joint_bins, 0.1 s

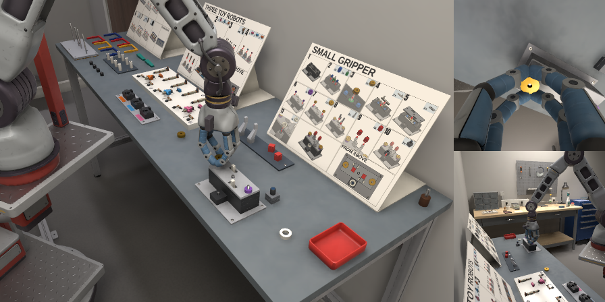R joints -27 29 118 0 34 30, 697 215 80, 0 0 -100, 100 -6 0, 0, tips 19 -6 146, 18 5 146, -18 7 147, -18 -4 146. Torso joints 439. Camera 1030 -471 619, -34 75 -56, 91 41 0

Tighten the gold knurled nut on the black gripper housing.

128 128 128 128 128 170 0 128 128 128 128 128 128 128 128 128 128 128 128 128
